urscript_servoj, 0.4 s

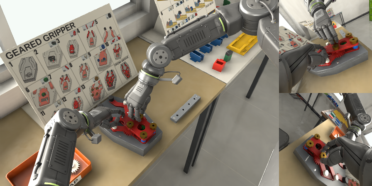R joints 106 41 -121 100 129 -40 -51, 490 -94 77, 0 0 -100, 6 100 0, 12, tips 10 27 105, 21 52 106, 5 50 105, -8 35 50, -19 34 45. L joints 81 26 -95 74 133 -48 -49, 539 -16 53, -21 -27 -94, -21 95 -22, 0, tips 28 -65 79, 25 -94 101, 5 -34 54, -8 -31 49, -19 -31 46. Torso joints 606. Base. Camera 200 316 701, 40 -56 -72, -80 -59 1
servoj([1.8526, 0.7221, -2.1179, 1.7539, 2.2548, -0.6909, -0.8977]) # right
rq_move(218) # right
set_thumb([0.010, 0.027, 0.105]) # right
set_index([0.021, 0.052, 0.106]) # right
set_middle([0.005, 0.050, 0.105]) # right
set_ring([-0.008, 0.035, 0.050]) # right
set_little([-0.019, 0.034, 0.045]) # right
servoj([1.4078, 0.4549, -1.6649, 1.2845, 2.3159, -0.8320, -0.8599]) # left
rq_move(255) # left
set_thumb([0.028, -0.065, 0.079]) # left
set_index([0.025, -0.094, 0.101]) # left
set_middle([0.005, -0.034, 0.054]) # left
set_ring([-0.008, -0.031, 0.049]) # left
set_little([-0.019, -0.031, 0.046]) # left
set_torso([0.606])
set_base([0.000, 0.000, 0.0000])

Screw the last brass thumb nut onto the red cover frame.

servoj([1.8487, 0.7215, -2.1187, 1.7538, 2.2542, -0.6900, -0.9004]) # right
rq_move(171) # right
set_thumb([0.012, 0.020, 0.105]) # right
set_index([0.020, 0.060, 0.106]) # right
set_middle([0.005, 0.058, 0.105]) # right
set_ring([-0.008, 0.034, 0.054]) # right
set_little([-0.018, 0.033, 0.049]) # right
servoj([1.4114, 0.4468, -1.6727, 1.2779, 2.3096, -0.8341, -0.8539]) # left
set_thumb([0.028, -0.066, 0.080]) # left
set_index([0.024, -0.092, 0.102]) # left
set_ring([-0.008, -0.031, 0.050]) # left
set_little([-0.018, -0.031, 0.046]) # left
set_base([0.000, 0.000, -0.0001])
